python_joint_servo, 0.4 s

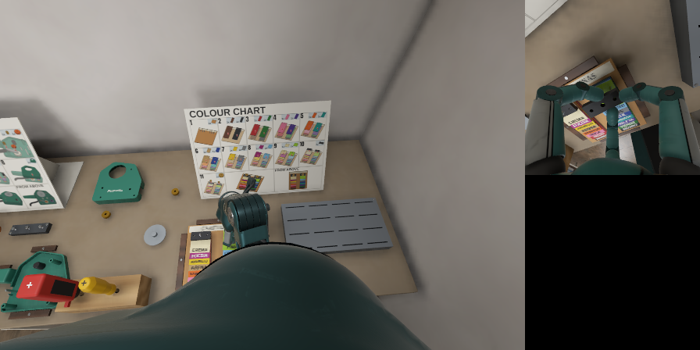R joints -19 -6 140 15 -99 162, 327 112 60, -2 -3 -100, -72 -70 3, 26, tips 0 -23 136, 17 10 137, -18 11 136. Torso joints 702. Base. Head 9 57. Camera 98 11 723, 53 8 -84, 15 -99 0
arm.servo_j([-0.329, -0.097, 2.450, 0.268, -1.729, 2.824])
arm.gripper.move(0.026)
arm.move_thumb(0.000, -0.023, 0.136)
arm.move_index(0.017, 0.010, 0.137)
arm.move_middle(-0.018, 0.011, 0.136)
torso.move(0.702)
base.move(0.000, 0.000, 0.000)
head.move(0.155, 1.001)

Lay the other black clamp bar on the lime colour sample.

arm.servo_j([-0.408, -0.141, 2.455, 0.196, -1.653, 2.859])
arm.gripper.move(0.010)
arm.move_thumb(0.000, -0.019, 0.134)
arm.move_index(0.017, 0.009, 0.136)
arm.move_middle(-0.014, 0.006, 0.133)
head.move(0.152, 1.000)
